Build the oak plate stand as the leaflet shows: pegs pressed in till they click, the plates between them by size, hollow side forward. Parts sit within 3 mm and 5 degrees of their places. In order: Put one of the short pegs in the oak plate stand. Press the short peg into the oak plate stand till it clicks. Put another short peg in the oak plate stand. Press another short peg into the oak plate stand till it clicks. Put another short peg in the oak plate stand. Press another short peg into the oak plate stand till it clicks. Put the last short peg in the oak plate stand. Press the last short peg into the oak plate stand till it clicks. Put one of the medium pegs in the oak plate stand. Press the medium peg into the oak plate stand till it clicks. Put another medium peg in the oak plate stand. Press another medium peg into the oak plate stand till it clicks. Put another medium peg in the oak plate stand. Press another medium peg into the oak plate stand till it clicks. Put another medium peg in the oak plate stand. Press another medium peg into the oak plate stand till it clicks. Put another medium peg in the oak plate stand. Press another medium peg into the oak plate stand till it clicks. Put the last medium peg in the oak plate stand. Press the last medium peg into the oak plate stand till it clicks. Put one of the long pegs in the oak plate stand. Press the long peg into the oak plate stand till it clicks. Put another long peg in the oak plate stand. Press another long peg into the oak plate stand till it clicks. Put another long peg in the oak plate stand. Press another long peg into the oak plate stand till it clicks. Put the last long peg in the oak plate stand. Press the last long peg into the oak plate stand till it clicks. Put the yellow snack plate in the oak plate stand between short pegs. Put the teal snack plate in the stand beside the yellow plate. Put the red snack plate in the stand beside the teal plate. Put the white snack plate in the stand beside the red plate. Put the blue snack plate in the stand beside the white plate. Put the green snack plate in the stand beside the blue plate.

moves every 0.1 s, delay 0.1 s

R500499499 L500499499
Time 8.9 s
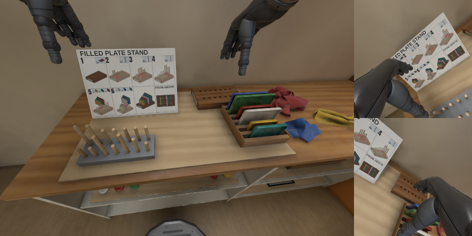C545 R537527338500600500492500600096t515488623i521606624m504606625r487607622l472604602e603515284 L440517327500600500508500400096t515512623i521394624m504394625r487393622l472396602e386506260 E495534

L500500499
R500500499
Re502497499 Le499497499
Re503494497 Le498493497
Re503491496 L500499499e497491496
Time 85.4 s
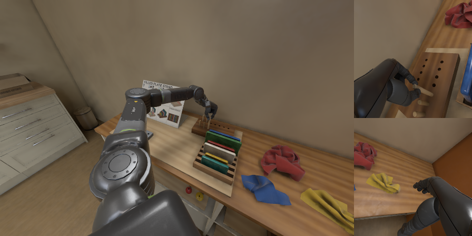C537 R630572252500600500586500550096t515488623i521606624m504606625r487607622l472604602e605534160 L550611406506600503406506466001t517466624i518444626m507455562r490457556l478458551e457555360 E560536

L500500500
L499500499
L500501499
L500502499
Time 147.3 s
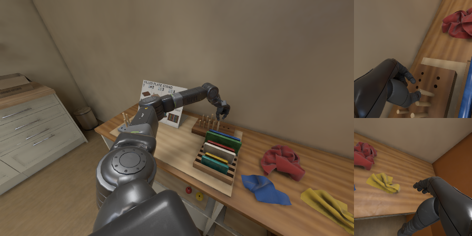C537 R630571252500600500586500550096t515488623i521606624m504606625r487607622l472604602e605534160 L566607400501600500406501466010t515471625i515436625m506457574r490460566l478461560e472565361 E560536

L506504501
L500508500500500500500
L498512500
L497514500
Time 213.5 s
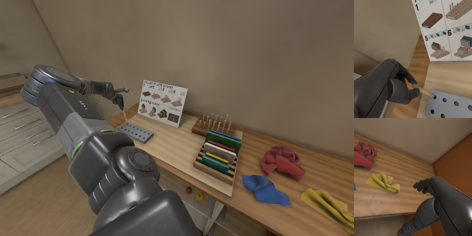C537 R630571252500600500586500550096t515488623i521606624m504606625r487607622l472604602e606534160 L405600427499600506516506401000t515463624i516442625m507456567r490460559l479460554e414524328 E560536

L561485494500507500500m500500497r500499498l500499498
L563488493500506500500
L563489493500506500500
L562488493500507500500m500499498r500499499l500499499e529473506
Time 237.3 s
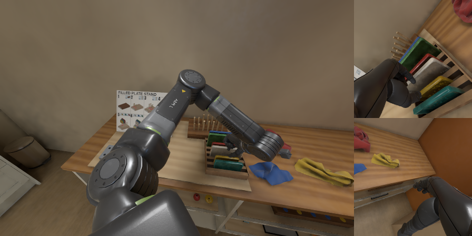C537 R630572252500600500586500550096t515488623i521606624m504606625r487607622l472604602e605534161 L559617342475596511483507402011t515472625i515436626m507456574r490460566l479461560e508538352 E560536

L499523500
L499517500t500496500i501504500
L499511500t500494500i501506500
L499505500i501506500
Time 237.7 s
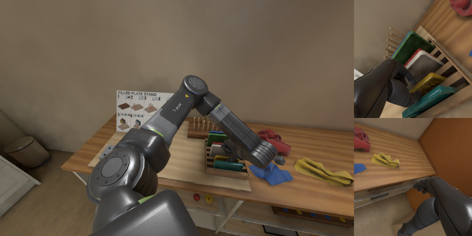C537 R630572252500600500586500550096t515488623i521606624m504606625r487607622l472604602e605534161 L559624342476596511483507402005t515467625i516439626m507456574r490460566l479461560e510543352 E560536

Lt500495500i500506500
Lt500496498i500505498
Lt501491496i502510496m500500498r500499498l500500498
Lt502486495i503514494m500500497r500500497
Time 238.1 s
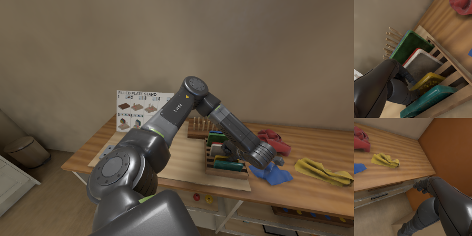C537 R630572252500600500586500550096t515488623i521606624m504606625r487607622l472604602e605534161 L559625342476596511483507402002t515466624i516441626m507456573r490460566l479461559e510543352 E560536

Lm500500497r500500497l501500497
Lm500500497r500500497
Lm500500497r500500497l501499497
Lm500500497r500500497
hold
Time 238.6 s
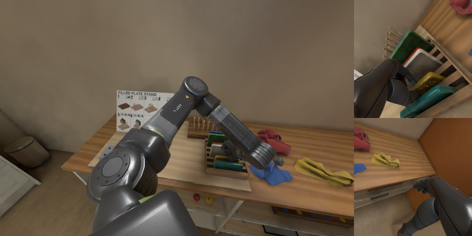C537 R630572252500600500586500550096t515488623i521606624m504606625r487607622l472604602e605534161 L559625342475596511483507402001t515465624i517442625m507456568r490460561l479460555e510543352 E560536

L500494499m500500497r500499497l500500498
L500485499
L499474500
L499465500m500500497r500499498l500499498e492479500
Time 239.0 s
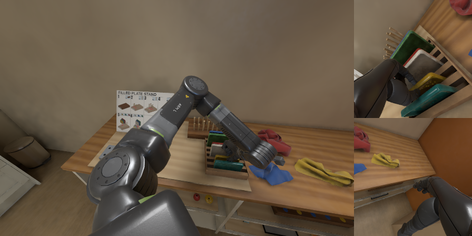C537 R630572252500600500586500550096t515488623i521606624m504606625r487607622l472604602e605534160 L559622342475596511483507402002t516465624i517442625m507456566r490459558l479460553e509541352 E560536

L499457499
L500448499501500500500
L498442503i501513495m500499499r499499499l500499499
L495441510e478473501
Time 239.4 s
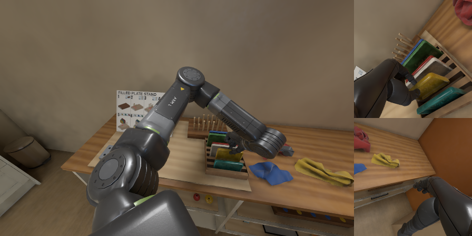C537 R630572252500600500586500550096t515488623i521606624m504606625r487607622l472604602e605534161 L559605342476596511483507402002t515465624i517442625m507456563r490458557l479459551e504531352 E560536

L492450516500503500500e473477503
L491466519500509500500
L490483520500516501500
L489491522500520501500
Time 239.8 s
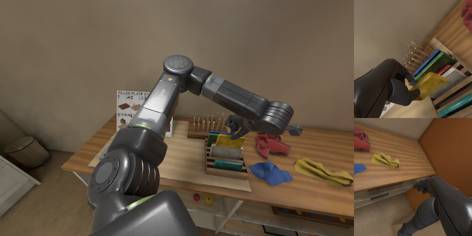C537 R630572252500600500586500550096t515488623i521606624m504606625r487607622l472604602e605534161 L557589348477596513476507403002t515465624i516442625m507455563r490458556l478458551e493526355 E560536

L488495525500521500500
L487496529500521500500
L485498532500521500500
L485498533500521500500
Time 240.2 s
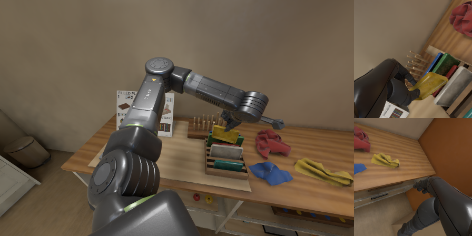C537 R630572252500600500586500550096t515488623i521606624m504606625r487607622l472604602e605534160 L553588358480596519451507413002t515465624i516442625m507455563r490458556l478458551e476530359 E560536

L485498533500522500500
L485498533500522501500e452520500
L485498533500521501500e456518497
L485498533500521500500
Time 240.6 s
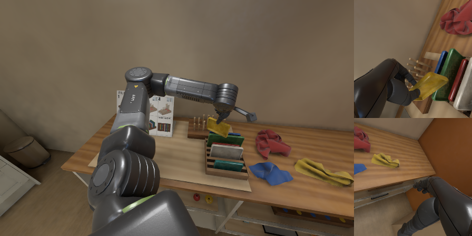C537 R630572252500600500586500550096t515488623i521606624m504606625r487607622l472604602e605534160 L548587371485596523428506431002t515465624i516442625m507455563r490458556l478458551e458538359 E560536

L485498533500521500500
L485497533500522500500
L485497533500522500500
L485497533500522500500
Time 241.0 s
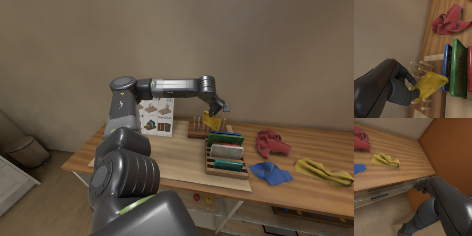C537 R630572252500600500586500550096t515488623i521606624m504606625r487607622l472604602e605534160 L543587384492596526412505453002t515465624i516442625m507455563r490458556l478458551e445545357 E560536

L485498533500521500500
L486498532500521501500
L486498532500521501500
L487498530501522501500
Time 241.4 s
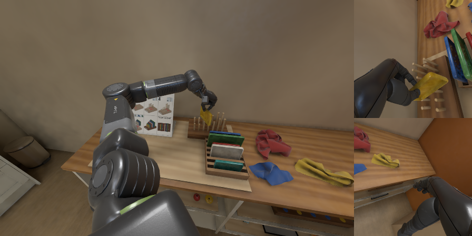C537 R630572252500600500586500550096t515488623i521606624m504606625r487607622l472604602e606534160 L537587397499597526402504479002t515465624i516442625m507455563r490458556l478458551e442548355 E560536

L488499526501522500500
L491500519501523500500
L491509518500519500500
L491521521500512500500
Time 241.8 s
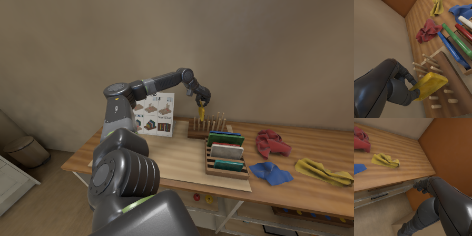C537 R630572252500600500586500550096t515488623i521606624m504606625r487607622l472604602e606534160 L534587407506596526400504508002t515465624i516442625m507455563r490458556l478458551e444548356 E560536

L491530520
L494530512
L497521504e504499500
L500509499501501500500
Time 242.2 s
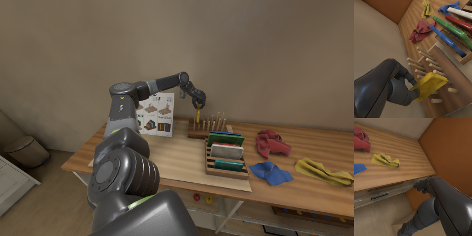C537 R630572252500600500586500550096t515488623i521606624m504606625r487607622l472604602e605534160 L531599414508597525401504514002t515465624i516442625m507455563r490458556l478458551e447548357 E560536

hold
hold
hold
L499499499
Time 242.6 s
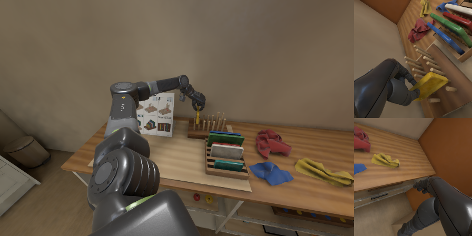C537 R630572252500600500586500550096t515488623i521606624m504606625r487607622l472604602e605534160 L531600414508596525401504515002t515465624i516442625m507455563r490458556l478458551e447548357 E560536

hold
hold
L500500497502500500500
L500503497
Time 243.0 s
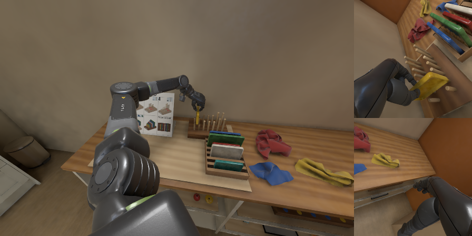C537 R630572252500600500586500550096t515488623i521606624m504606625r487607622l472604602e606534160 L531600414508596525401504515002t515465624i516442625m507455563r490458556l478458551e446548357 E560536

L500507497
L500511498
L500515499
L500519499
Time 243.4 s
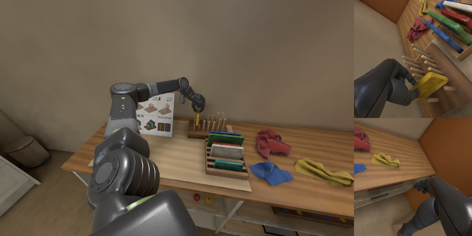C537 R630572252500600500586500550096t515488623i521606624m504606625r487607622l472604602e606534160 L531604414508596527401504515002t515465624i516442625m507455563r490458556l478458551e446549357 E560536

L499524499
L500524498
L500518499
L500511499t500493498i501507498
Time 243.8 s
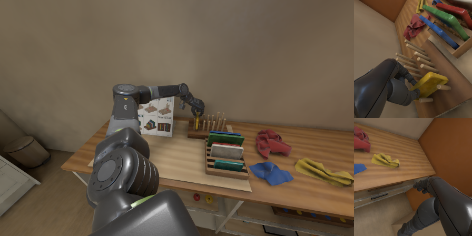C537 R630572252500600500586500550096t515488623i521606624m504606625r487607622l472604602e606534160 L531613414508596527401504515002t515465624i516442625m507455563r490458556l478458551e448550358 E560536

L499505499t499500500i500501500
L500502498t500501500i500499500
Lt501502500i500498500
Lt501502500i500498500
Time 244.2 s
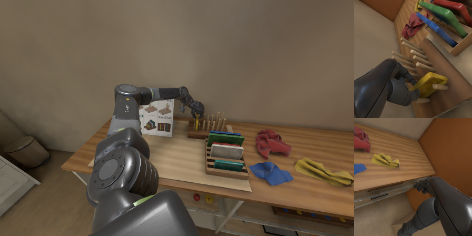C537 R630572252500600500586500550096t515488623i521606624m504606625r487607622l472604602e606534160 L531616414508596527401504515005t515467624i516440625m507455563r490458556l478458551e448550358 E560536

Lt501502500i500497500
Lt500502500
Lm500500502r500502503l500500503
Li499498500m500501507r500502506l501502505
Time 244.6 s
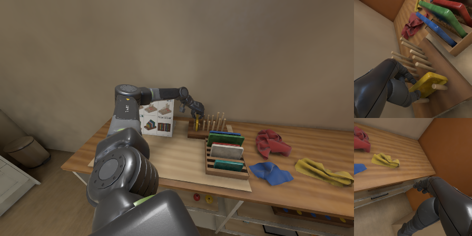C537 R630572252500600500586500550096t515488623i521606624m504606625r487607622l472604602e605534160 L531616414508596527401504515009t516470624i516437625m507455563r490458556l478458551e448550358 E560536

Lm500501505l501503505
L500497498m499501507l501502504
Lm499500505r500500502l500500503
Lt499501500m500500505r500500502l500500502
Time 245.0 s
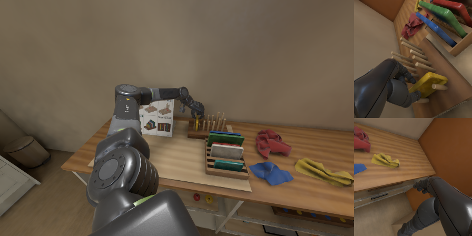C537 R630572252500600500586500550096t515488623i521606624m504606625r487607622l472604602e606534160 L531616414508596527401504515009t516470624i515435626m506457570r490460562l479461557e448550358 E560536

Lr500500502l500500502
Lm500500502r500500502
L500497499r500500502
L500489497
L501481495500499500500
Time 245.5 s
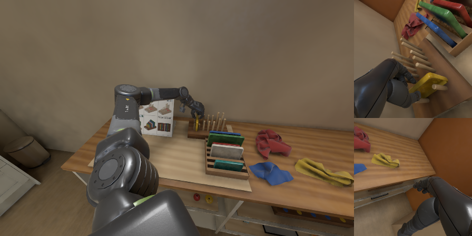C537 R630572252500600500586500550096t515488623i521606624m504606625r487607622l472604602e605534160 L531615414508596527401504515010t515471624i515435626m506457574r490460565l478461559e448550358 E560536

L503477488500495500500
L506480480500490500500
L509486472500485500500
L512491467500482500500
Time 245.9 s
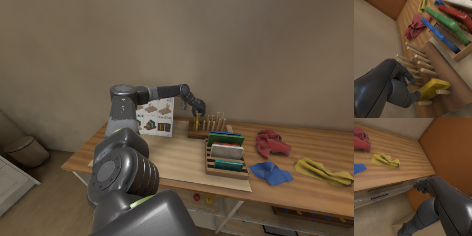C537 R630572252500600500586500550096t515488623i521606624m504606625r487607622l472604602e606534160 L532608409505596527400504507010t515471624i515435626m506457574r490460566l478461559e443550356 E560536

L513494464500480500500
L514494463500479500500
L514494462499478500500
L514494462499478500500
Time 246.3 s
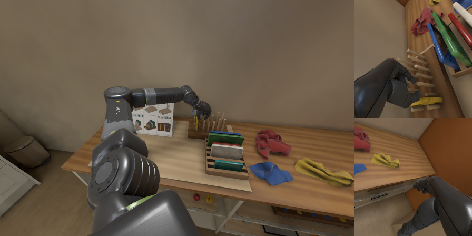C537 R630572252500600500586500550096t515488623i521606624m504606625r487607622l472604602e606534160 L537606396498596528402503481010t515471624i515435626m506457574r490460566l478461559e441551355 E560536

L514495462499479500500
L514495462500479500500
L514494462500478500500
L514494462500478500500
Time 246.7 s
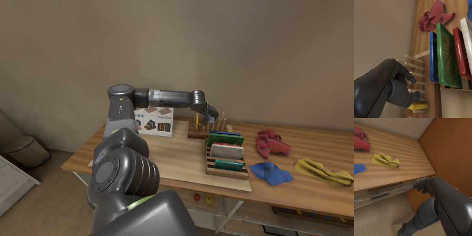C537 R630572252500600500586500550096t515488623i521606624m504606625r487607622l472604602e606534160 L542605381491596526411503455010t515471624i515435626m506457574r490460566l478461559e448548358 E560536

L513494462499479500500
L513495462499479500500e541481507
L513495462499479500500e546480505
L513495463500479500500e551479502
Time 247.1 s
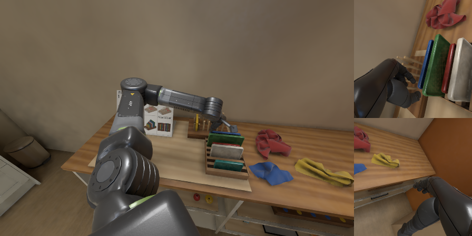C537 R630572252500600500586500550096t515488623i521606624m504606625r487607622l472604602e605534160 L547603367484596521427503432010t515471624i515435626m506457574r490460566l478461559e463541360 E560536

L513495463500479500500
L513494462499479500500
L513494462499479500500
L513495463499479500500
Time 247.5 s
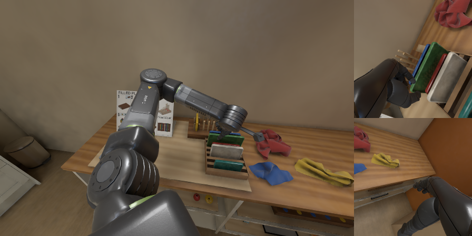C537 R630572252500600500586500550096t515488623i521606624m504606625r487607622l472604602e605534161 L551601353479597516448503414010t515471624i515435626m506457574r490460566l478461559e482536359 E560536

L512495464500479500500
L511496466499480500500e547488484
L510501470499482500500e542485482
L508506475500485500500e535490484
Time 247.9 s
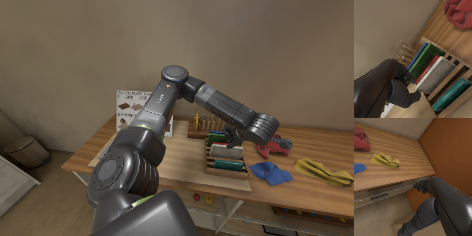C537 R630572252500600500586500550096t515488623i521606624m504606625r487607622l472604602e605534161 L556600339476597509473502404010t515471624i515435626m506457574r490460566l478461559e501532354 E560536

L505514484500491500500e525503490
L502519491e515510496
L500515497e506506499
Le502503500
